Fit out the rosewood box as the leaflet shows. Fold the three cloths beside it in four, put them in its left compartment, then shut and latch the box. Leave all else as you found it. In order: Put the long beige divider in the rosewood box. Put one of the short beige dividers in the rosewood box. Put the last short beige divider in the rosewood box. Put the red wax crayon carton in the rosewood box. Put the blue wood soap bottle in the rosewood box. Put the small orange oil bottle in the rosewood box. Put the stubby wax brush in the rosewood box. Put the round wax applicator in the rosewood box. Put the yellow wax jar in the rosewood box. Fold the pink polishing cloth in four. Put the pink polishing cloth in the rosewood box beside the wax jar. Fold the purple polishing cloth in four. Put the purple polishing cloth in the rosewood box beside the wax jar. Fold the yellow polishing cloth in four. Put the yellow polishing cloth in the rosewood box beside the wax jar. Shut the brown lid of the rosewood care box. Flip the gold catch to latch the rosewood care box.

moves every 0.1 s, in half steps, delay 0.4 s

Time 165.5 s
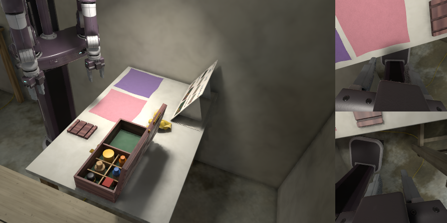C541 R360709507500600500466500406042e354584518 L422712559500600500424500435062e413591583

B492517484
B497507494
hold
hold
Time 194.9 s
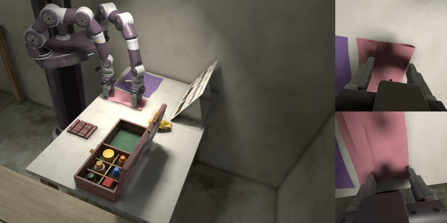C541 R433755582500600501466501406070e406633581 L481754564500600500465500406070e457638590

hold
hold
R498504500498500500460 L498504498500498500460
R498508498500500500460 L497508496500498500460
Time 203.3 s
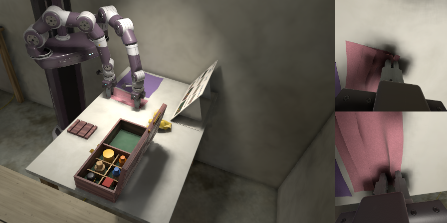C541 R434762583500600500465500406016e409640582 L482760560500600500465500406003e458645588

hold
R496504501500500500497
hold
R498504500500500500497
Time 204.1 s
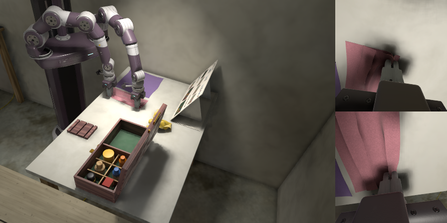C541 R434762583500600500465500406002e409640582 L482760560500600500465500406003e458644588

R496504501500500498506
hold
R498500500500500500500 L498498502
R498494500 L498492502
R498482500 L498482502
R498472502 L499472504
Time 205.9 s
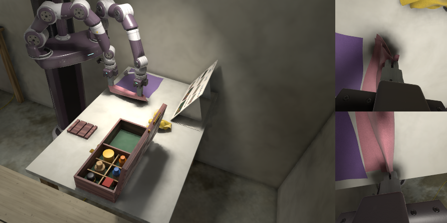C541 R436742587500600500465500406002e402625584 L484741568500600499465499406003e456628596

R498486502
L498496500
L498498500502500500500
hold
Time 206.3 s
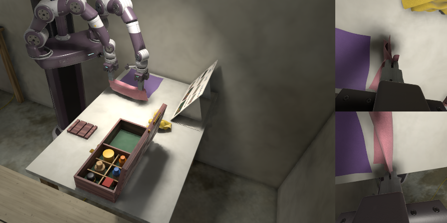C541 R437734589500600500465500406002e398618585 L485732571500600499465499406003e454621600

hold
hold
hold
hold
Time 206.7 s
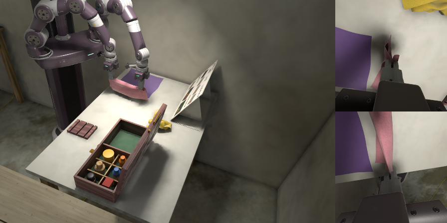C541 R437733589500600500465500406002e397617585 L485731571500600500465500406003e454620600

hold
hold
hold
R501502504 L501498504
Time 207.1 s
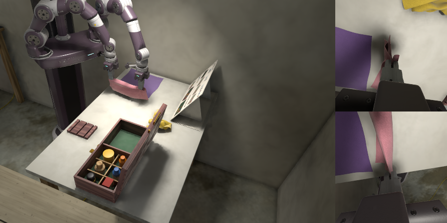C541 R437733589500600500465500406002e397617585 L485731571500600500465500406003e454620600

R503506510 L503500508
R508512515 L508500513
R511516517 L511502519
R511518517 L511504519
R510518515 L508506515
R508520513 L508508511
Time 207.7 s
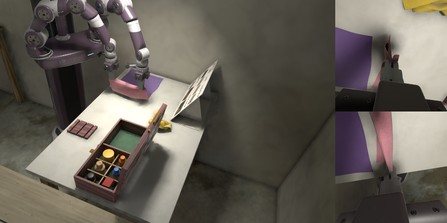C541 R437733590500600500465500406002e398618585 L486731571500600500465500406003e454620601

R506518511 L507510509
R505514509 L505508507
R503510506 L503504506
R500504502 L501502504
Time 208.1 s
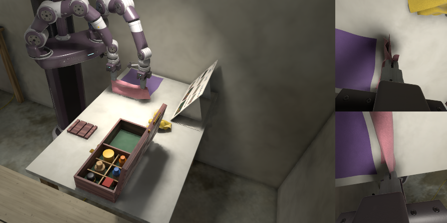C541 R440737593500600500465500406002e401622587 L489732575500600500465500406003e456621602

R498500500
hold
hold
hold
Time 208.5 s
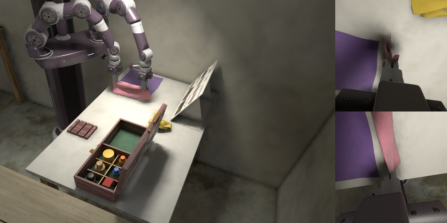C541 R442741595500600500465500406002e403625589 L490734576500600500465500406003e458622603

hold
hold
R501498504
R501496510
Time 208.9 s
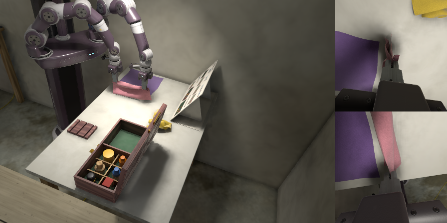C541 R442741595500600500465500406002e403626589 L490735577500600500465500406003e458622603

R504496512 L500498500
R503500510 L500500498
R500508500 L497510492
R494518489 L492520485
R491522481 L491526481
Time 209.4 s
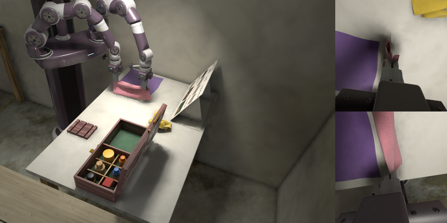C541 R442741596500600500465500406002e403626589 L490735577500600500465500406003e458622603

R491524479 L489528481
R489524477 L489526481
R489522477 L489524481
R488518475 L489524479
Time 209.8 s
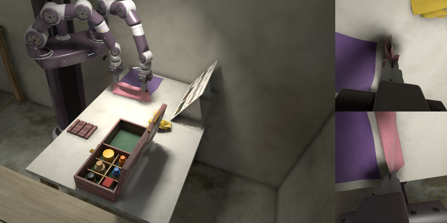C541 R443743595500600500465500406002e404627589 L490738574500600500465500406003e458624601

R488516473 L489524477
R486516474 L488522475
R488516473 L488522475
R488516475 L489522479
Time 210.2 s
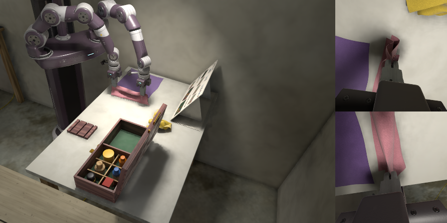C541 R441749591500600500465500406002e406630587 L488744571500600500465500406003e459629597

R489514477 L491518479498500500500
R489512477 L489516481
R489510479 L489516483
R491508483 L492512485
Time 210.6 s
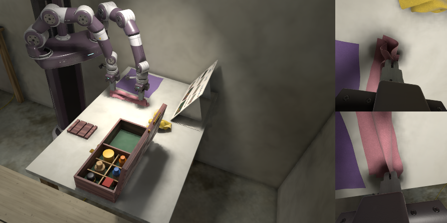C541 R439752585500600500465500406002e406632583 L487749565500600500465500406003e459634593

R492506487 L492508487
R495502493 L495504493
hold
R498498500
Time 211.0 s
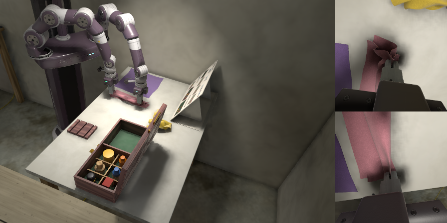C541 R437755581500600500465500406002e407634580 L485753562500600500465500406003e458639591

hold
hold
R498498498 L495498493
R495500495 L490498485
R495500491 L487500480
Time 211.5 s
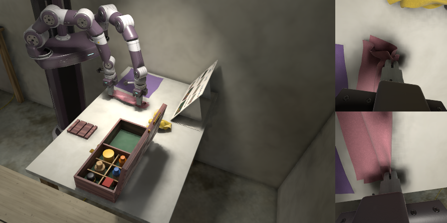C541 R437756579500600500465500406002e407635579 L485754560500600500465500406003e458640589

R495500491 L486500476
R495500493 L486500476
R495502493 L487500480
R495502495 L487502484
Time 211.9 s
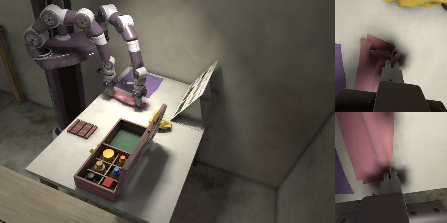C541 R436756579500600500465500406002e407635579 L484754558500600500465500406003e457640589

R495502495 L489504483
L492502485
R497500496 L492500489
R498500498
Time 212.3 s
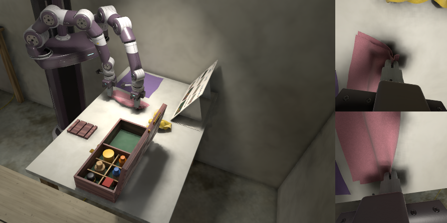C541 R436757577500600500465500406002e407635578 L481755554500600500465500406003e455642586

hold
L498498500
hold
R498498500500500500540 L498498500500500500540
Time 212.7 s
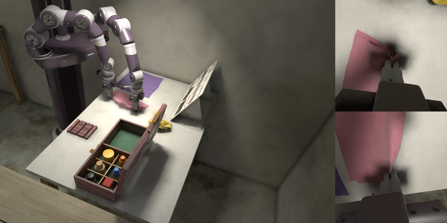C541 R435757576500600500465500406002e407635577 L480755551500600500465500406003e454643584

R498498500500500500540 L498498498500500500540
R498498498500500500540 L498498498500500500540
R498498498500500500515 L498498500500500500514
hold
hold
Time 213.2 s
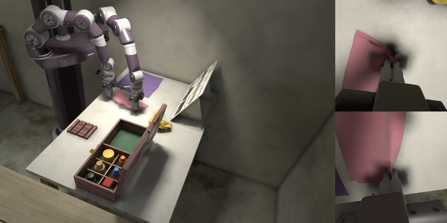C541 R435757576500600500465500406020e407635577 L480755551500600500465500406020e454643584

hold
R496496501 L498496498
L498494498
R498494498 L496492499
R498490498 L496490499
R498482498 L498482498
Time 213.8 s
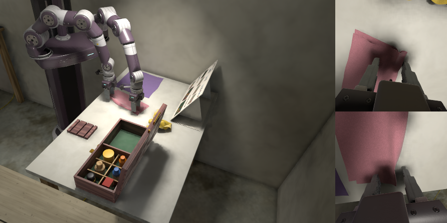C541 R435757576500600500465500406050e407635577 L480756551499600500465500406050e454644584

R498474498 L498474498
R498468502 L501466504
R501462510 L503462510
R505456519 L509456519
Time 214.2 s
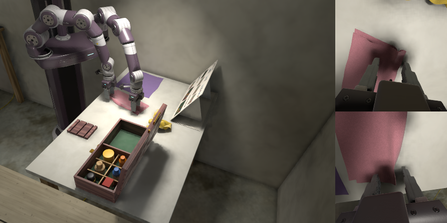C541 R435756575500600500465500406050e407634577 L480754550500600500465500406050e454643584

R510452525 L512452527
R508458525 L514456526
R507468521 L511466521
R504480512 L506482511
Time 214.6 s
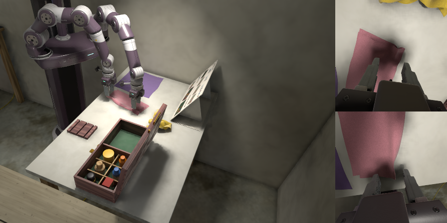C541 R435750576500600500465500406050e405629577 L480748551500600500465500406050e453638586

L501492504
hold
hold
R498500498500496500510 L497496505500500498493
